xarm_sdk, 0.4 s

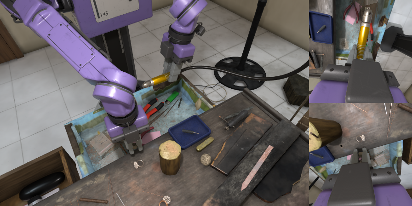R 670 -210 130, 10 1 -99, -14 -99 -2, 14. L 540 -9 194, -4 -23 -97, -100 0 4, 23. Camera 953 -277 633, -58 29 -76, 50 86 -6
right.set_servo_cartesian([669.6, -209.8, 130.0, -178.7, -5.9, -8.3])
right.set_gripper_position(129)
left.set_servo_cartesian([540.3, -8.8, 194.3, 177.4, -13.0, -89.6])
left.set_gripper_position(211)

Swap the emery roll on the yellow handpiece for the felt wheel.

right.set_servo_cartesian([672.6, -200.9, 185.7, -168.8, -9.5, -22.9])
right.set_gripper_position(0)
left.set_servo_cartesian([552.2, -22.0, 202.9, 165.2, -15.1, -71.5])
left.set_gripper_position(0)
